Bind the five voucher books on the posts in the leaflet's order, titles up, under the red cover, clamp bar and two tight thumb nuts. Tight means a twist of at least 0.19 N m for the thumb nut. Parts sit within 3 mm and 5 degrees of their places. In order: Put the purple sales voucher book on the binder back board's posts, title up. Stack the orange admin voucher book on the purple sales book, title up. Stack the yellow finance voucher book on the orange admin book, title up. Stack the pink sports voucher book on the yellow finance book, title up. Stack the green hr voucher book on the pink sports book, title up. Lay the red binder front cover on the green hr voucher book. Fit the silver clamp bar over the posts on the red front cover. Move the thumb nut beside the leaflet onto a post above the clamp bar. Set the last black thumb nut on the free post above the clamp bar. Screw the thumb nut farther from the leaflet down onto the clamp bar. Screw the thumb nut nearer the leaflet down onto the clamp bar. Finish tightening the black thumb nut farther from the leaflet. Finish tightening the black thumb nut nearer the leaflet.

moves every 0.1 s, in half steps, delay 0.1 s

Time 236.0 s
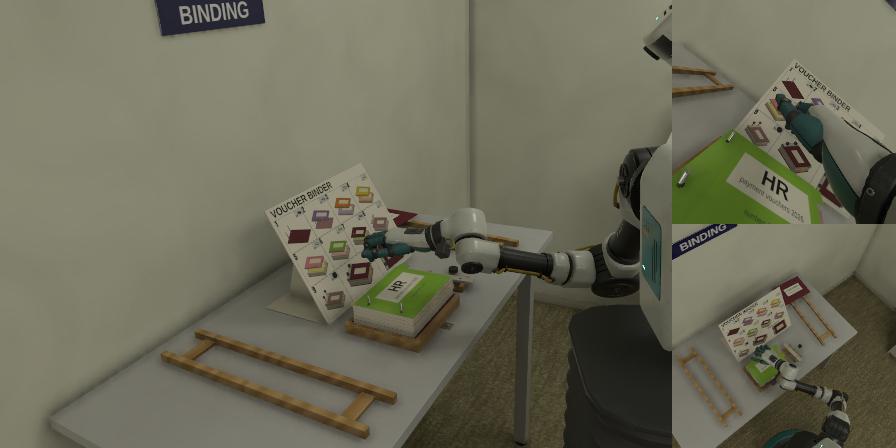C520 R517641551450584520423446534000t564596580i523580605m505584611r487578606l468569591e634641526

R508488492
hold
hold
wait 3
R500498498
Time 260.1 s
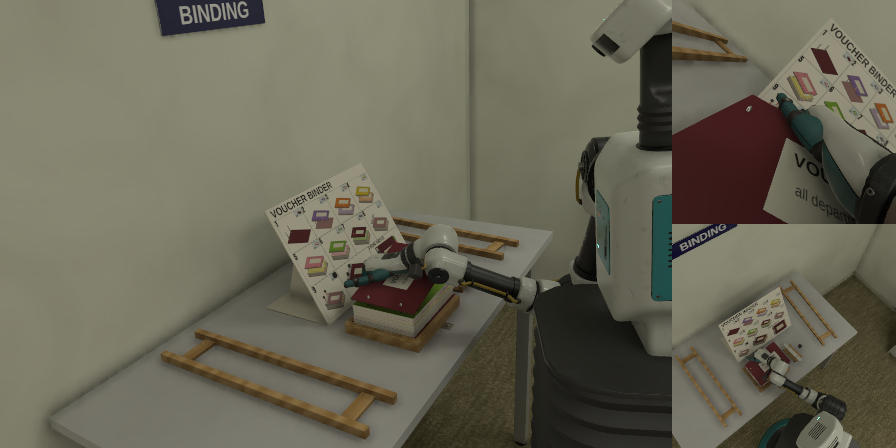C520 R507661556466593516414463535000t563597579i522546560m505546558r488544553l471544551e616654520

hold
Ri500500499m500501499r500501500l500500501
R500496498i500501511m500501512r500499513l501499510
Ri500511528m500510534r500509534l500505525
Ri500517530m500515536r500517537l499510527
Ri500518522m500518528r499515524l498512519
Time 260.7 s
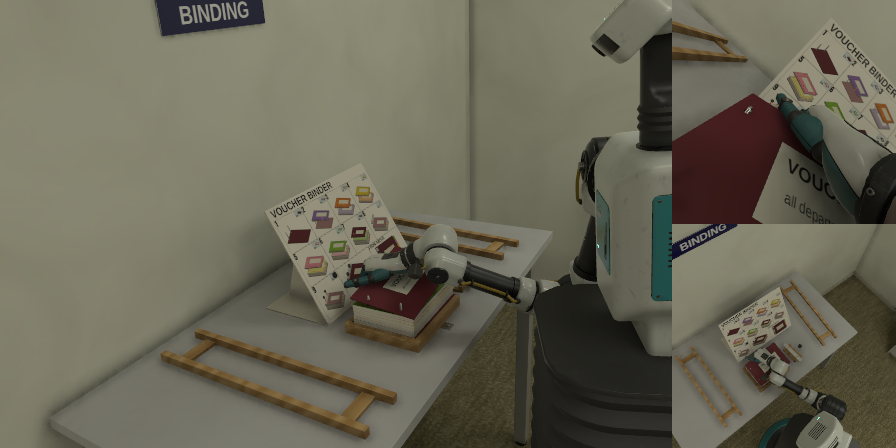C520 R507661556466593516414462535000t564596580i522546573m505546571r489542568l472543562e616654520

Rt501499500i500510508m500510511r499508509l499508508
Rm500507505r500505504l499507504
R500496498m500503502l500504502
Rm500502500l500500499
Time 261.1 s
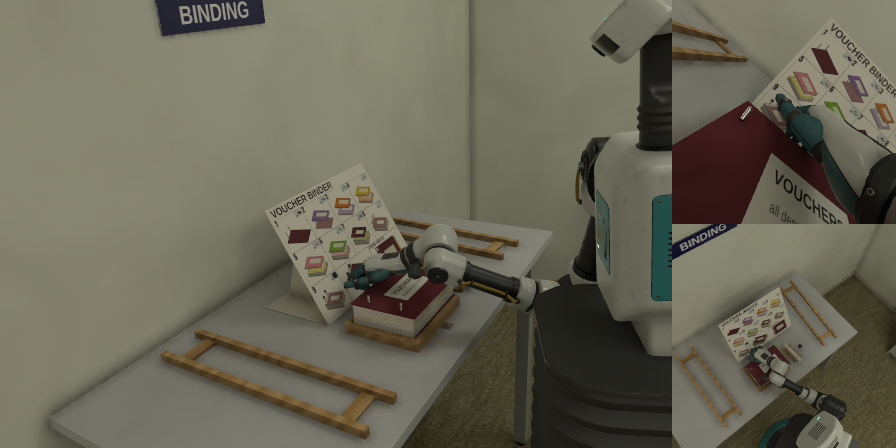C520 R507661556466593516414463535000t564596580i522563594m505563599r488558593l470556582e616654520

hold
R500498500l500497498
R498496500
R498496500
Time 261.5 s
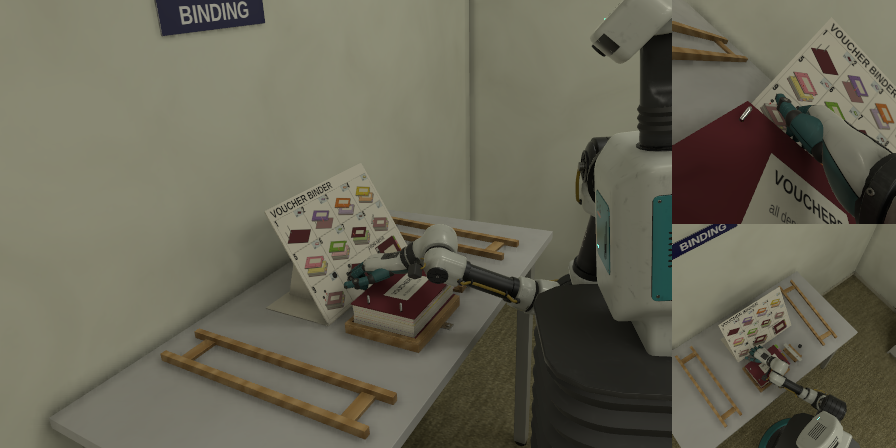C520 R507661556466593516414463535000t565595580i522563594m505565599r488561594l470556581e616654520

R498496500
R498496500
R498496500
R498498500
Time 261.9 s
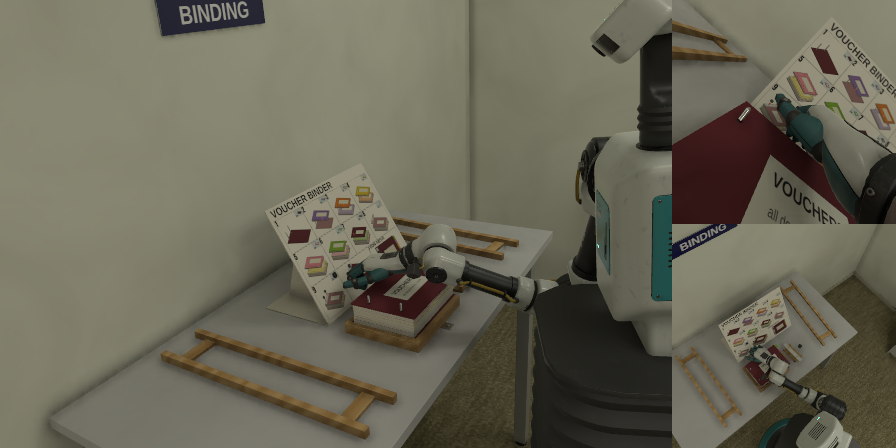C520 R506661557466593516414463535000t565595580i522563594m505565599r488561594l470555581e615654521

R496498501
R496496501
R498496501
R498496500
